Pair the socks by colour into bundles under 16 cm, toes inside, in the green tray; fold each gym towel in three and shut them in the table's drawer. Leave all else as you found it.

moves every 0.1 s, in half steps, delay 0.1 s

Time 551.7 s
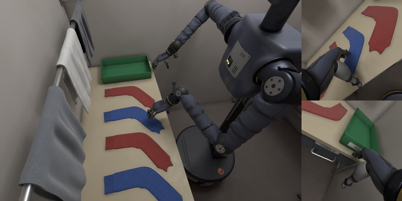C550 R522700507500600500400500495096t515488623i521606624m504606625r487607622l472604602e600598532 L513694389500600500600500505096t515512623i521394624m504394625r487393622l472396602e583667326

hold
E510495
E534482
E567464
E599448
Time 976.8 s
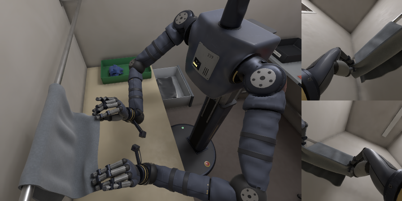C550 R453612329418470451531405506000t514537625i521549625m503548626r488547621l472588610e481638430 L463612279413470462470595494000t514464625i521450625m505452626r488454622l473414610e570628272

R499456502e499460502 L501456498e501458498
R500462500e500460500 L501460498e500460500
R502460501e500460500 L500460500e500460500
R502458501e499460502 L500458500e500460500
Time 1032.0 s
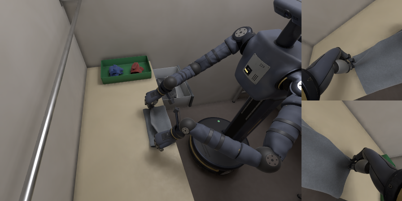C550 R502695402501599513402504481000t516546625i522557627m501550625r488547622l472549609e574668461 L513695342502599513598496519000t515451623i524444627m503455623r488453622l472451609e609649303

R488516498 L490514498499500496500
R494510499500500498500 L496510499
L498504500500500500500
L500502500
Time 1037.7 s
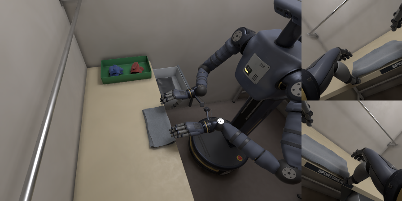C550 R528693405432572489429431486082t515498625i521595626m504595625r488596621l472596606e605690489 L537693355431573497572568514082t515502624i521405625m504405626r487404622l472403606e639666297

R494550499498500512500 L496550499498500512500
R486550497499500508500 L488548498498500510500
R482544497499500506500 L482546499499502506500e491516517
R482538497 L482538497e487510514
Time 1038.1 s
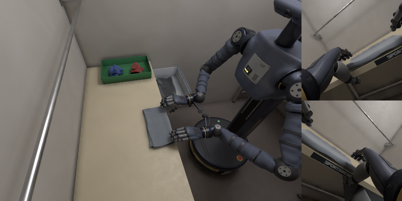C550 R526704404425565488436424487082t515498625i521595626m504595625r488596621l472596606e608691489 L536703355424565495564576513082t515502624i521405625m504405626r487404622l472403606e641672302

R484532497 L484530497e492510513
R488522498 L489524496e494508511
R494514501 L494514499e495504507
L500506500
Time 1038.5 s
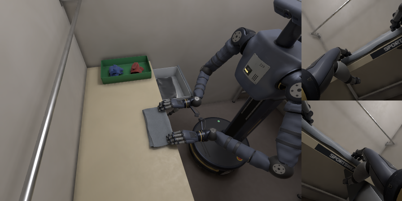C550 R523711404424564487437423487082t515498625i521595626m504595625r488596621l472596606e607692487 L533711354424564496564576512082t515502624i521405625m504405626r487404622l472403606e639674304

R504504501 L504502501
R508502501500500500500 L508502501500500502500
R512502502500500502500 L512502502
R516502503 L516502503500500502500
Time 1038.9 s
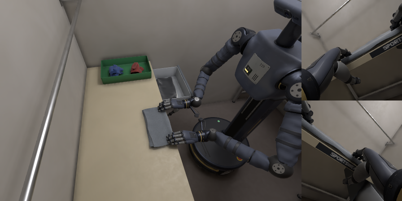C550 R524712404424564487437423487083t515498625i521596625m504596625r488596621l472596606e608692487 L534711355423564496563577512083t515502624i521404625m504404626r487404622l472403606e640675305

R518502503500500502500m500499501 L518502503
R518502503499500504500m500498501 L518502503499498504500m499502499
R518502503i500498500 L516502503
R516502503500500502500 L517502505500500502500
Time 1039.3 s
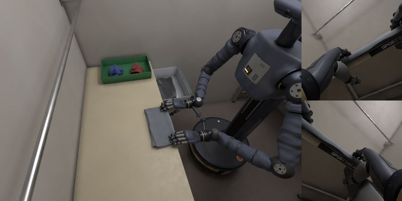C550 R527712405423562487439422488083t515498625i521596625m504597626r488596621l472596606e610692488 L537712355422562495561578512083t515502624i521404625m504404625r487404622l472403606e642675304

R516502503499500504500m500498500 L518502503500500502500m500502500
R518504503 L518502503499500504500
R518504503500500502500m500498499 L516502503
R516502503500500502500 L516502503500500502500
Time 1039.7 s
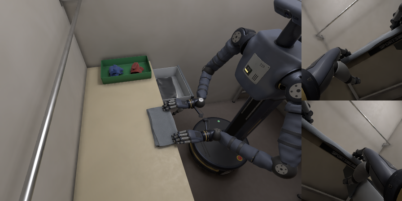C550 R531712405421560487441420488083t515498625i521596625m504596626r488596621l472596606e613693490 L541712356420560495559580512083t515502624i521404625m504404625r487404622l472403606e645676304

R514502503500500502500i500498500 L514502503500500502500
R510502502 L508502501m500502501
L504502501
Rm501498500 Li500501501m501502501
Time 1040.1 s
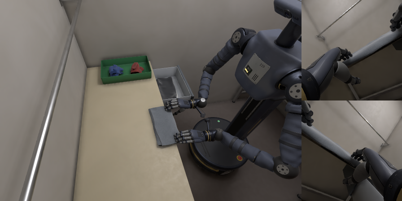C550 R534712406420559487442419488082t515498625i521595625m504596625r488596621l472596606e614693491 L544712357420559494558580511082t515502624i521404625m504404625r487404622l472403606e646676304

hold
Li500501500
Rm500498501
Rt500504500i500494501m500494501r500495500l500497501 L500500500500500502500t500495500i500502500m500505500r500504500l500503501
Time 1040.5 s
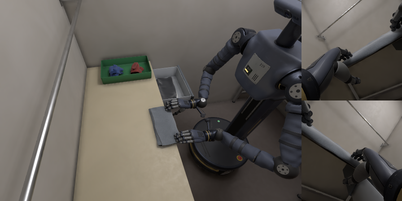C550 R534712406420559487442419488082t515498625i521595625m505595625r488596621l472596606e614693491 L544712357420559494558580511082t515502624i521405626m504405626r487404622l472403606e646676304

R500498500499500504500i500493500l500496502 L500498500499500504500t500494500i500505500l500504502
R500496500499500506500t500504500i500494500r500495500 L500496500499500504500r500504500l500502501
R498498500497500506500t500504500i500495500m500495500r500495500l500493502 L496496499499500506500t500495500i500504500m500505500r500505500l500507502
R496498499497500506500t500504500i500494501r500495500l501492501 L494498499499500506500t500495500i500504500m500505500l500506502
